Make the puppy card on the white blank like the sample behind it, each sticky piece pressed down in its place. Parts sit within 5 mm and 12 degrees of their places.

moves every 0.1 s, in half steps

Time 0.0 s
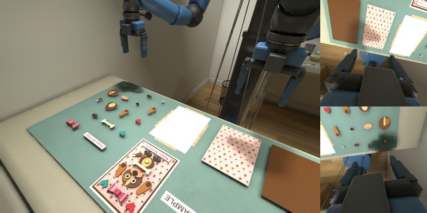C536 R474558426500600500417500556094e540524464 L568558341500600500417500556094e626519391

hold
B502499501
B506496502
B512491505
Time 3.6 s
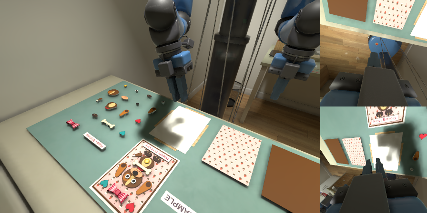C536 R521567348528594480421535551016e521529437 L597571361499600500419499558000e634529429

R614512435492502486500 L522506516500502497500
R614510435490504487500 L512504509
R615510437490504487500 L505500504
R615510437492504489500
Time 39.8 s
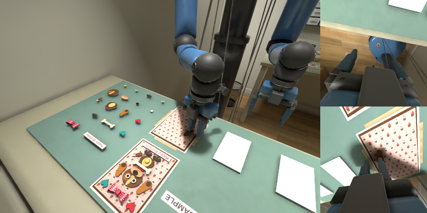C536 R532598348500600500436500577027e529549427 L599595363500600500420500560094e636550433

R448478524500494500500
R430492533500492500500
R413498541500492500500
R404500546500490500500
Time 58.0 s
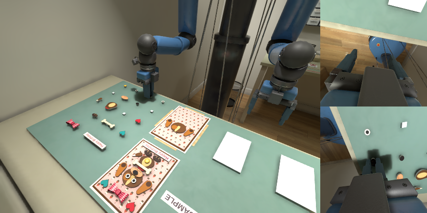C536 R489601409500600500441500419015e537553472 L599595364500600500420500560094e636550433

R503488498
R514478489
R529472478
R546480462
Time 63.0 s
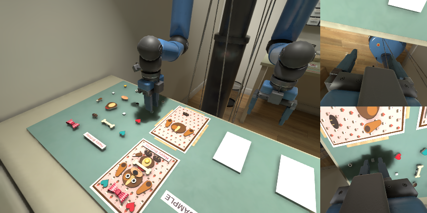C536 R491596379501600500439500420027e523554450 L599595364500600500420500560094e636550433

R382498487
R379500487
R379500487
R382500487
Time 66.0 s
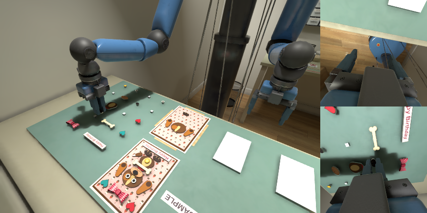C536 R446596373500600500440500420015e501546431 L599595364500600500420500560094e636550433

R607500499
R621502501
R626500500
R627500499
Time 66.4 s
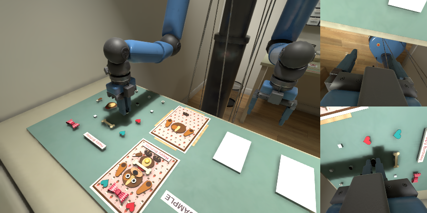C536 R472596372499600500440500420015e515551439 L599595364500600500420500560094e636550433

R627500499
R627500499
R626500497
R626502497
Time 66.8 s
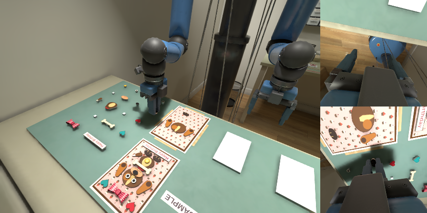C536 R500596372499600500440500420015e524554447 L599595364500600500420500560094e636550433

R626502497
R624500498
R609502497
R589506498
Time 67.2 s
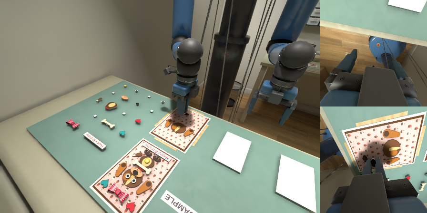C536 R526596372499600500440500420015e527554450 L599595364500600500420500560094e636550433

R562516498
R536522498
R516518498
R504512499
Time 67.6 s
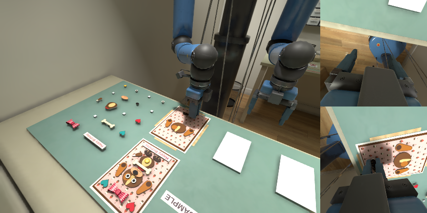C536 R535600372500600500440500420015e528554450 L599595364500600500420500560094e636550433

hold
hold
hold
R500502500
R500506500
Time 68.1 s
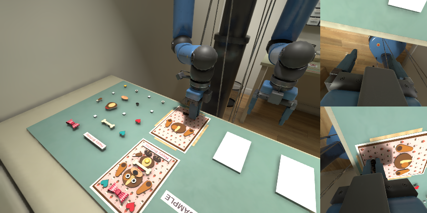C536 R536600372500600500440500420015e528554450 L599595364500600500420500560094e636550433

R500508500
R500508500500500500510
R500504500500500500506
hold
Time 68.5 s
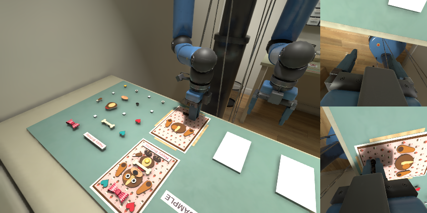C536 R535602372500600500440500420015e528554450 L599595364500600500420500560094e636550433

hold
hold
hold
hold
R500494500
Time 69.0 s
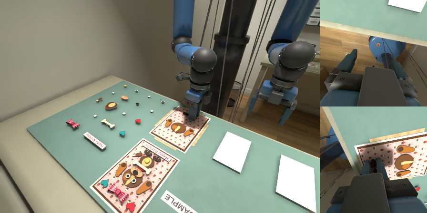C536 R535602372500600500440500420021e528554450 L599595364500600500420500560094e636550433

R497488500498500501500
R485488497498500507500
R474494492498500511500
R473498491498500511500
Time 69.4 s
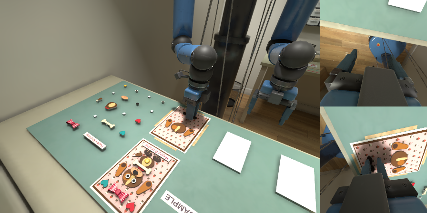C536 R532600370495600499440496420021e528554450 L599595364500600500420500560094e636550433

R478498491497500510500
R489502496
R497506500
R500506500
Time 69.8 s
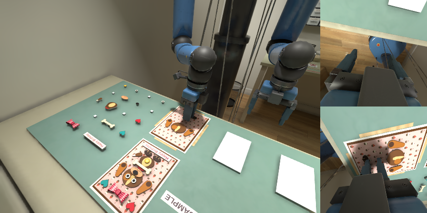C536 R530601370491600498440493420021e528554450 L599595364500600500420500560094e636550433

R500504500
hold
hold
R500496500503500490500
R497490500505500484500
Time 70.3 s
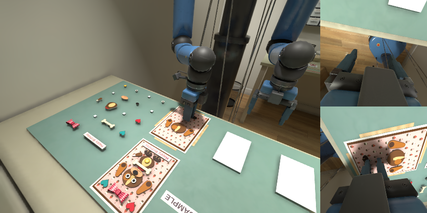C536 R530601370494600499440496420021e528554449 L599595364500600500420500560094e636550433

R483478491503500488500
R467470483501500494507
R445478471
R425492461
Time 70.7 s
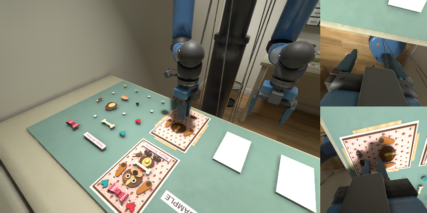C536 R522596366501600500440500420028e527553444 L599595364500600500420500560094e636550433

R408498452
R396500446
R392500447
R390500445
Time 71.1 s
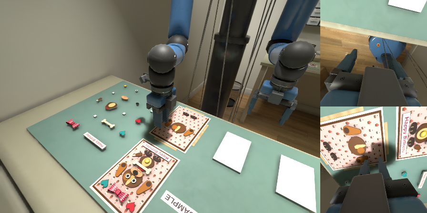C536 R500596355501600500440501420028e520550431 L599595364500600500420500560094e636550433

R392500444
R393498446
R392498444
R395500445
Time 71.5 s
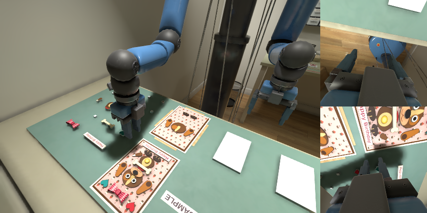C536 R476596342501600500440501420028e508541415 L599595364500600500420500560094e636550433

R409500454
R426502463
R449506473
R471508485
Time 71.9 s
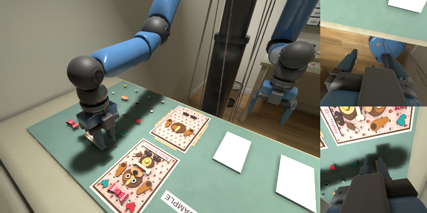C536 R459597334501600500440501420028e497529404 L599595363500600500420500560094e636550433

R488510494
R498508497
hold
hold
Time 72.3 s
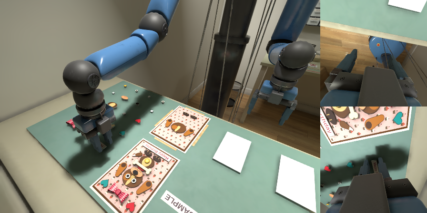C536 R458599333500600500440500420028e496527402 L599595364500600500420500560094e636550433

R500500500
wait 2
R500504500
R500508497
R500510497
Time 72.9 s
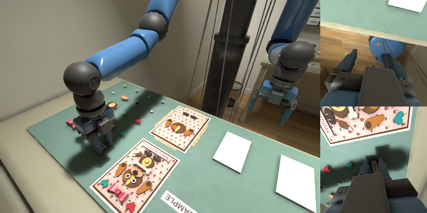C536 R458599333500600500440500420028e496526402 L599595364500600500420500560094e636550433

R500510500500498500485
R500506500
hold
hold
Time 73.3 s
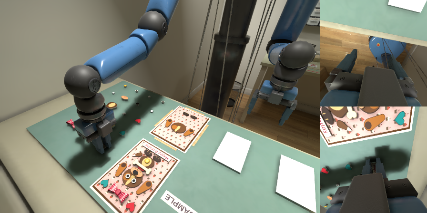C536 R458601333500600500441500419017e495526401 L599595364500600500420500560094e636550433

R500498500
R500494500
R503488500500500500495
R516478508
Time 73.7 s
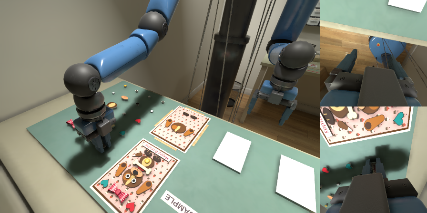C536 R458600333500600500441500419016e496526402 L599595364500600500420500560094e636550433

R535472516
R561480527
R581492537
R598500543
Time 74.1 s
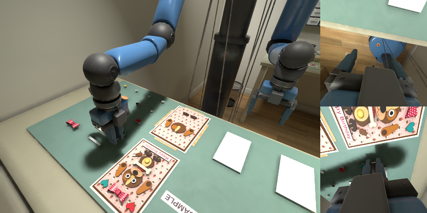C536 R470596338500600500441500419016e504537410 L599595364500600500420500560094e636550433

R609502547
R613502549
R614500551
R614500551
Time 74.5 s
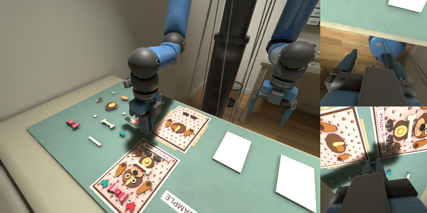C536 R494596348500600500441500419016e517547425 L599595364500600500420500560094e636550433

R614502551
R616502550
R616502550500502500500
R615500548
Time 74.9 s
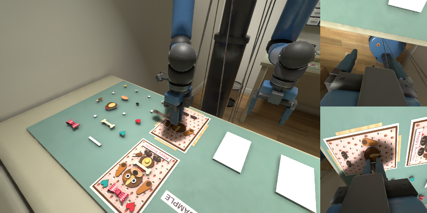C536 R519596359499600499440499420016e526552438 L599595364500600500420500560094e636550433

R610500549502500499500
R598504543
R580508535
R553516523
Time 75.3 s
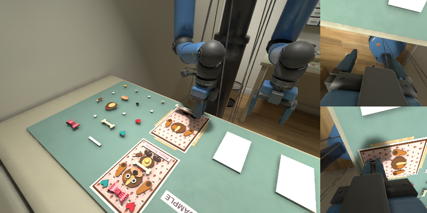C536 R541596369499600500440499420016e529554446 L599595364500600500420500560094e636550433

R533522513
R516520508
R504512502
R502504499
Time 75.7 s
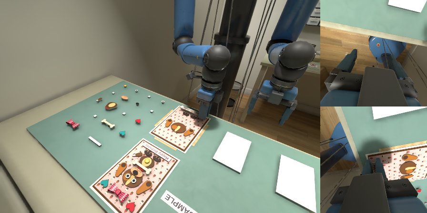C536 R545600371500600500440500420016e530554448 L599595364500600500420500560094e636550433

hold
hold
hold
R500504500
R501506502
